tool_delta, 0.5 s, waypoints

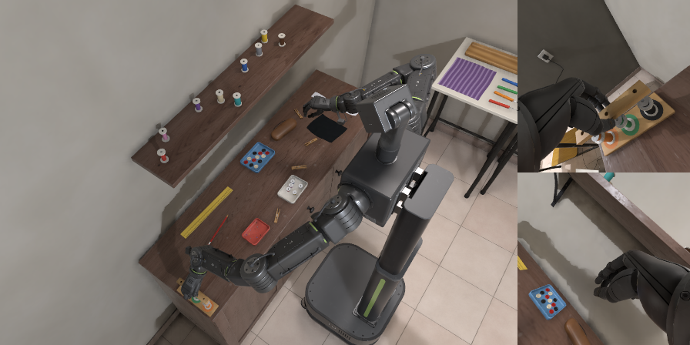R 112 1323 1157, -47 87 15, -83 -50 25, 4, tips 12 31 105, 20 47 105, 5 48 105, -9 34 56, -18 33 50. L -362 1577 522, 0 100 1, 60 -1 80, 17, tips 12 -24 104, 20 -54 105, 5 -54 105, -9 -36 47, -18 -35 42. Base. Camera 1903, -6 83 55, 100 7 0

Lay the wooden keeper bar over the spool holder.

R500500500500500500501t500500499i501500501m500500500r500500500l500500500 L499499523500500500485t502483494i499508498m499509497r500500500l500500500 B500500500
